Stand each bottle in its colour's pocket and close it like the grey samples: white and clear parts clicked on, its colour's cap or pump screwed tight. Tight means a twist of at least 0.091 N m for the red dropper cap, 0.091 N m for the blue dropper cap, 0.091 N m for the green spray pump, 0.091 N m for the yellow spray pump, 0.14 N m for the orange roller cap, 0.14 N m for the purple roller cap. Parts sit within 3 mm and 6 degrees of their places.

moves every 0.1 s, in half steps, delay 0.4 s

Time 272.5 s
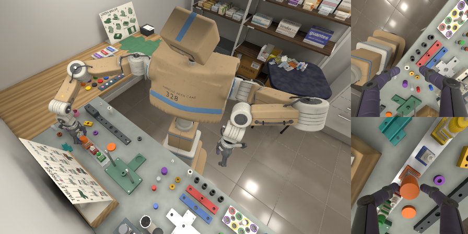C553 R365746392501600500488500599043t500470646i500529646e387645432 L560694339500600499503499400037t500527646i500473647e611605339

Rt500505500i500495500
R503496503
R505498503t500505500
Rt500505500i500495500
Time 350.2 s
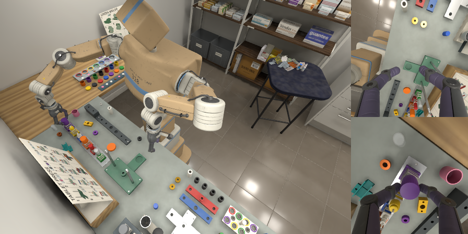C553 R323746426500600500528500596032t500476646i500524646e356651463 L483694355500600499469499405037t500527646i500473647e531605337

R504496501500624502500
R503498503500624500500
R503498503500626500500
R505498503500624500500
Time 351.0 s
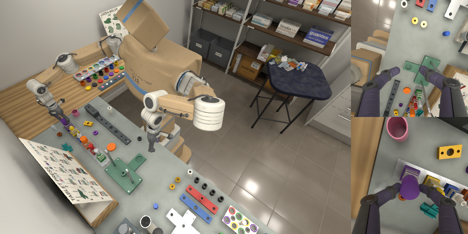C553 R323747426500600500590500456031t500477645i500524646e357658462 L483694355500600499469499405037t500527646i500473647e531605337

R506496501500624500500
R506496501500624502500
R505496503500622502500
R503496503500624502500
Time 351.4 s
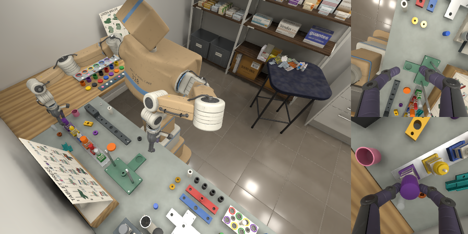C553 R323747426500600500525500403031t500477645i500524646e358660462 L483694355500600499469499405037t500527646i500473647e531605337

R503498503498622500500
R504496501498616502500t500515495i500478492
R503494503500576502500t500505499i500492498
Rt500499500i500501500
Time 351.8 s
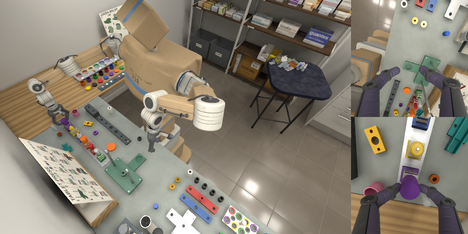C553 R323747426500600501441500419031t500477645i500524646e358661462 L483694355500600499469499405037t500527646i500473647e531605337

R503494503500506500500t500497500i500503500
R504496501500492500500t500496500i500504500
R506496501500452500500
R505496503500408500500
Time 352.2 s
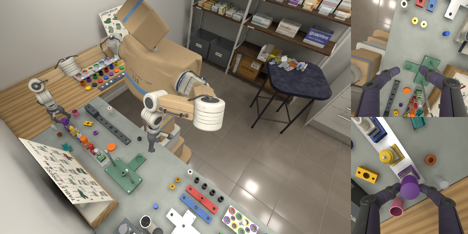C553 R323747426500600500402500480031t500477646i500524646e359663462 L483694355500600499469499405037t500527646i500473647e531605337

R505496503500382500500
R505496503498378500500
R506496501498374500500
R505496503500376500500
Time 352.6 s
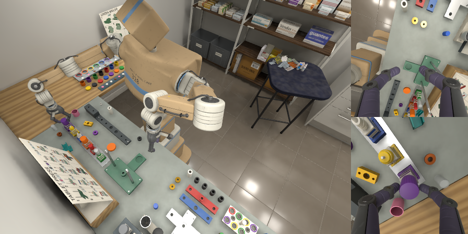C553 R323747426500600500407500462040t500472646i500528646e359662461 L483694355500600499469499405037t500527646i500473647e531605337

R505496503500378500500
R505496503500376500500
R506494501500376500500
R505496503500376500500t500499500
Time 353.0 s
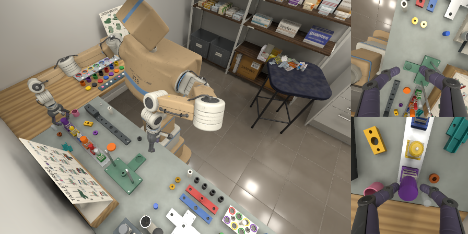C553 R323747426500600500459500409041t500472646i500529646e358661462 L483694355500600499469499405037t500527646i500473647e531605337

R505496503500378500500i500501500
R503496503500378500500e497478493
R505496503500378500500t500499500
R505496505500378500500
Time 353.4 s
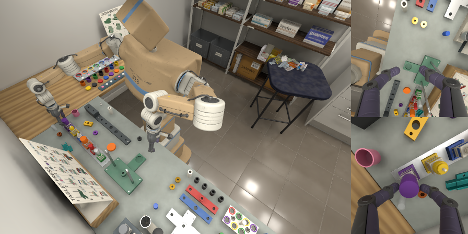C553 R323747426500600500543500410041t500472646i500529646e358660462 L483694355500600499469499405037t500527646i500473647e531605337

R505496503500378500500
R503496503500376500500
R503496503500378500500
R503496503500384500500
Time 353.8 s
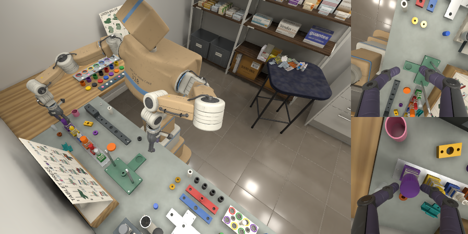C553 R323747426500600500597500475042t500471646i500529646e357656463 L483694355500600499469499405037t500527646i500473647e531605337

R504496501500426500500
R504496501500470500500
hold
hold
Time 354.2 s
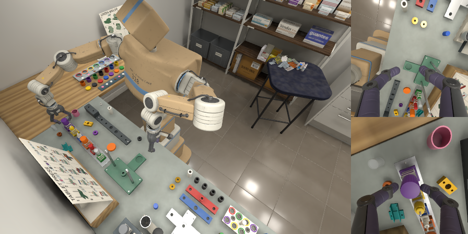C553 R323747426500600500582500557043t500470646i500529646e356653463 L483694355500600499469499405037t500527646i500473647e531605337

R505498505t500505500i500495500
R505500507
Rt500505500
R503496505500508500500t500505500i500495500
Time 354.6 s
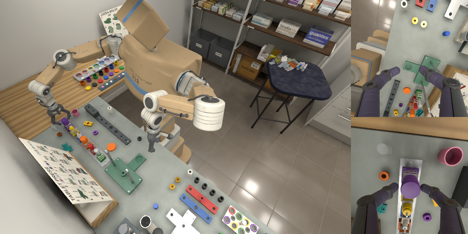C553 R323746426500600500559500581043t500470646i500529646e356652462 L483694355500600499469499405037t500527646i500473647e531605337

R503496503500540500500t500503499i500496499
R503498503500578502500t500510497i500484495
R505498503500598502500t500517494i500474490
R503496503500604500500t500519493i500471488
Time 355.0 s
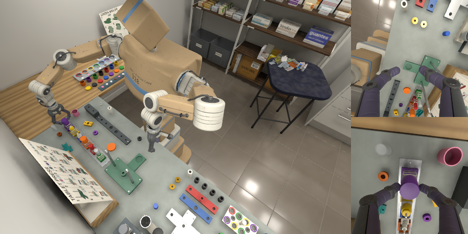C553 R323747427500600500559500581035t500474646i500526647e356652463 L483694355500600499469499405037t500527646i500473647e531605337

R503496503500604500500t500520492
R504496501500604500500
R503498503500602500500
R503496503500604500500
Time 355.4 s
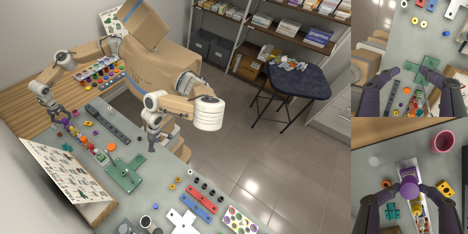C553 R323747427499600500588500547031t500476646i500524646e356654464 L483694355500600500469500405037t500527646i500473647e531605337

R505496503500604502500
R505496503500602502500
R503498503500604500500
R503496503500604500500
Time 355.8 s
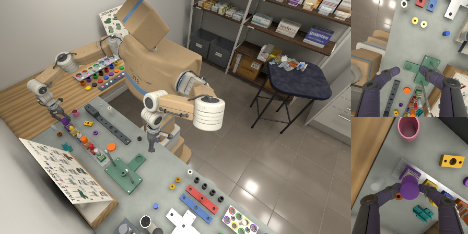C553 R323747427500600500597500477030t500477645i500523646e357657463 L483694355500600499469499405037t500527646i500473647e531605337

R503496503500604500500
R503496503500600500500
R505498503500584500500
R505498503502568500500
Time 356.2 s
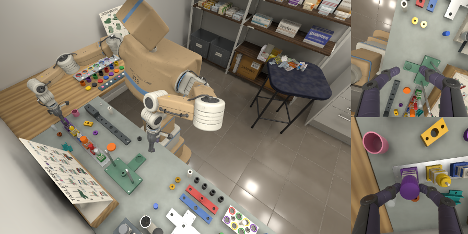C553 R323747427500600500557500418030t500477645i500523646e357659463 L483694355500600499469499405037t500527646i500473647e531605337

R505496503502556500500
R505496503500554502500
R505496503500554502500
R503496505500552500500
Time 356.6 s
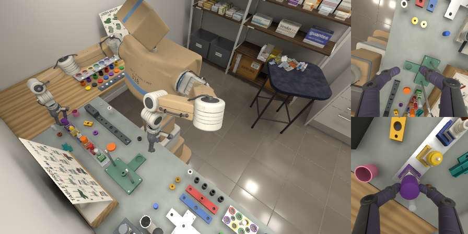C553 R323747427500600500492500400030t500477645i500523646e358661463 L483694355500600499469499405037t500527646i500473647e531605337

R503496503500540500500
R505496503500494500500
R505496503
hold
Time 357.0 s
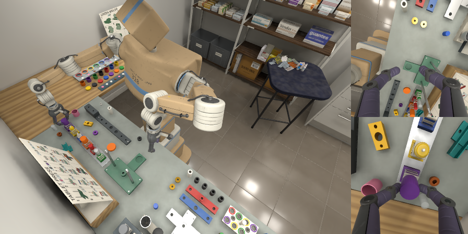C553 R323747427500600500454500411030t500477645i500523646e358662463 L483694355500600500469500405037t500527646i500473647e531605337

hold
hold
Rt500516495i500477492 L502520480500490500500
R505494503t500506499i500491498 L502544455500478500500
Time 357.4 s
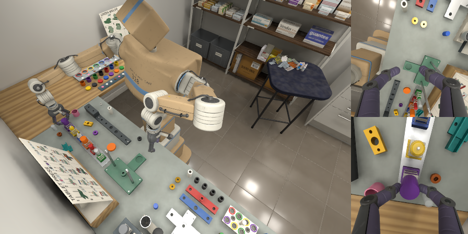C553 R323747427500600500449500414030t500477645i500523646e358662462 L483694355500600499469499405037t500527646i500473647e531605337

Rt500499500i500501500 L501568429500464500500
R506490501t500497500i500503500 L503582413500450502500
R504470501t500496500i500505500 L504594407500440502500
R506448501500500502500t500495500i500505500e485466513 L506598407498434502500
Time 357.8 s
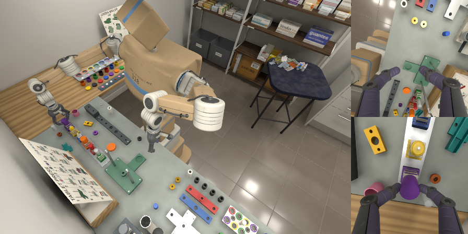C553 R323747427500600500449500414030t500477645i500523646e358661462 L483695354500600499471499404037t500527646i500473647e531607337

R518436512t500496500e475452542 L507594411498432500500
R537434528500498500500e469444565 L505592413498432500500
R557430541e473442576 L504586415498436502500
R575424551500496498500e479432579 L503584413498436502500
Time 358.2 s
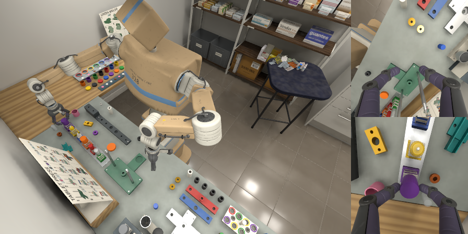C553 R323745427500600500449500414037t500473646i500526646e358661463 L482712337500600501503501400037t500527646i500473647e531619331

R584418555e486424575 L503584411498438502500
R586416558501496496500e496424567 L501586410496444501500
R588406556501496496500e504416558 L502580425496456501500e449580509
R587406554501496496500e512418550 L502564453498470502500
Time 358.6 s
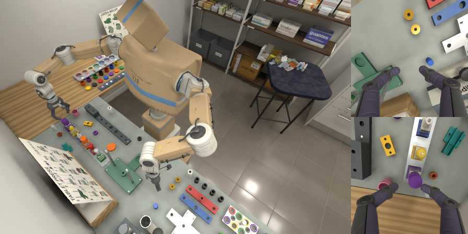C553 R329732430498600500450499414044t500469646i500530646e352650476 L483731319501600501547501412037t500527646i500473647e528632328

R583408553503496497500e517422545 L503540478498484502500
R579408552e524420542 L500514492
R566420545500498498500e525434534 L500502500498498502500
R552438536e521454527
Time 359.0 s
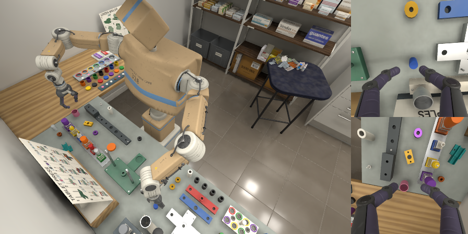C553 R346715441499600499452499412045t500469646i500530646e351634493 L483749302501600501577500436037t500527646i500473647e519647329

R530464521e514472511
R513482507502500498500e504486499
hold
hold
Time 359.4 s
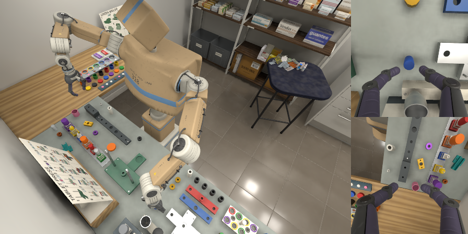C553 R362698451499600499454499411045t500469646i500530646e355619503 L483754299500600500581500442037t500527646i500473647e516652330

L503496503
hold
R502498502 L503500503
L503516505
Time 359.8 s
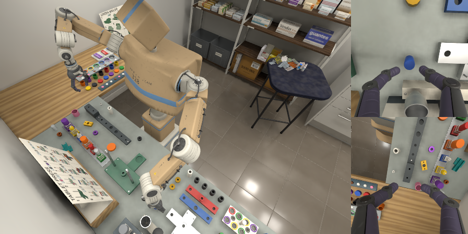C553 R365694454500600500454500411045t500469646i500530646e357616505 L483754299500600500582500442037t500527646i500473647e516653330

L504528509
L505532507
L503524505t500495500i500505500
L502514502
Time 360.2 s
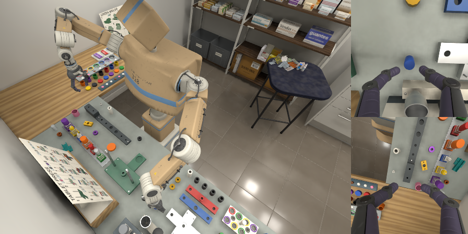C553 R365694454500600500454500411045t500469646i500530646e357616505 L483754299500600500582500442037t500527646i500473647e517653330

Lt500495500i500505500
Lt500495500i500505500
Lt500495500i500505500
Lt500495500i500505500
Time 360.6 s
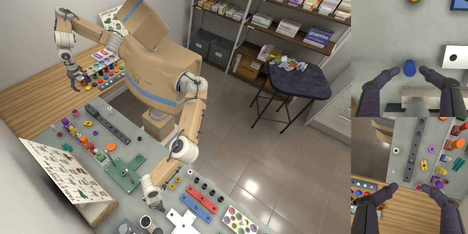C553 R365694454500600500454500411045t500469646i500530646e357616505 L483761300500600500582500442036t500527646i500474647e515657331

Lt500499500i500502500
Lt500496498i500507497
L501492504t500492497i500513495
L500470508500498500500t500490496i500515494
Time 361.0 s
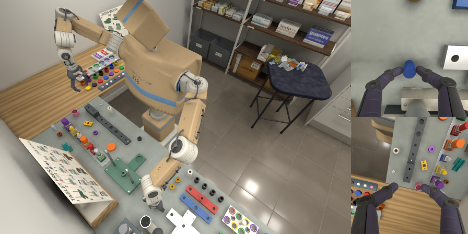C553 R365694454500600500454500411045t500469646i500530646e357616505 L483761299500600500582500442024t500520646i500480647e515658331

L496444520500492500500
L489420541500482500500
L480408565500472500500
L471412588500464500500e520450492
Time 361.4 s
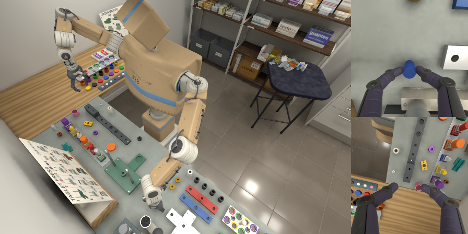C553 R365694454500600500454500411045t500469646i500530646e357616505 L483761300500600500582500442021t500519646i500481646e515657331

L467426603502460498500e504462499
L465448615502456498500e487482501
L463468623502454500500e471496502
L462484629502454500500e454492506
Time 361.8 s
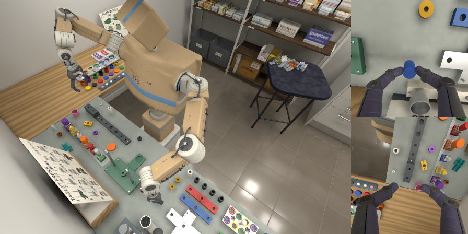C553 R365694454500600500454500411045t500469646i500530646e357616505 L481747307500600499588500452020t500518646i500482646e522648329

L461488631502454500500e434492510
L461486624502460498500e420484517
L462482617502464498500e419484525
L469480587502476500500e436484523
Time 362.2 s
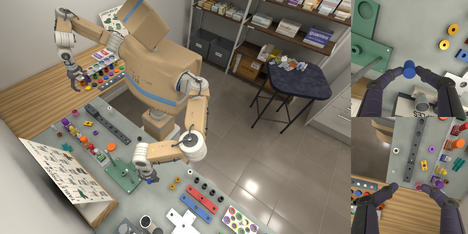C553 R365694454500600500454500411045t500469646i500530646e357616505 L472736332500600499599500484020t500518646i500482646e519642329

L479484559502484500500e455484517
L492488529
hold
hold
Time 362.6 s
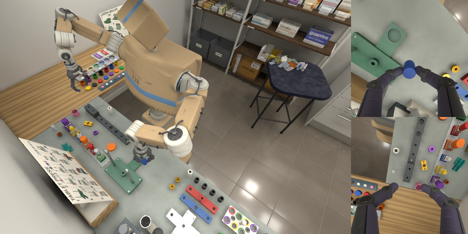C553 R365694454500600500454500411045t500469646i500530646e357616505 L465733354500600499600500508020t500518646i500482646e507640332

hold
B500499498
B501494490
L502498500 B502485477
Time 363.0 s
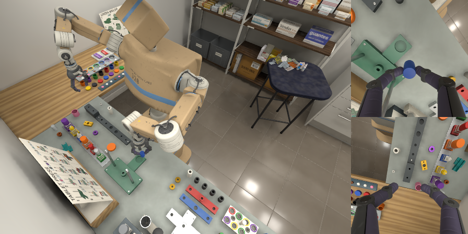C553 R365694454500600500454500411045t500469646i500530646e357616505 L462731362500600500599500515020t500518646i500482646e501638335

B504476462
B505468448
B505460436
B505455429
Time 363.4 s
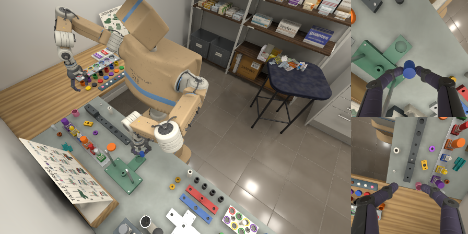C553 R365694455500600500453500412045t500469646i500530646e356616507 L461731362500600500599500514020t500518646i500482646e499638335

B505451423
B505452422
B505452423
B505457430
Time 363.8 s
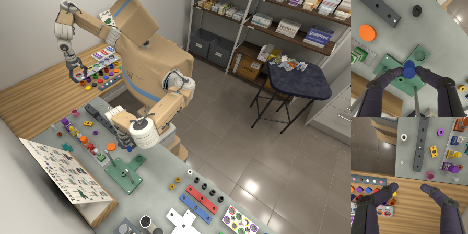C553 R356694477500600500442500419045t500469646i500530646e355616530 L439731372500600500600500500020t500518646i500482646e473638340

B504462439
B504469450
B503477464
B502487479
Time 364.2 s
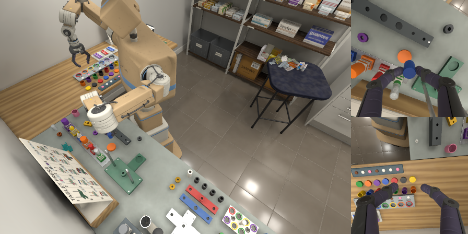C553 R349694516500600500425500433045t500469646i500530646e360616567 L407731395500600500598500479020t500518646i500482646e433638356

hold
hold
hold
hold
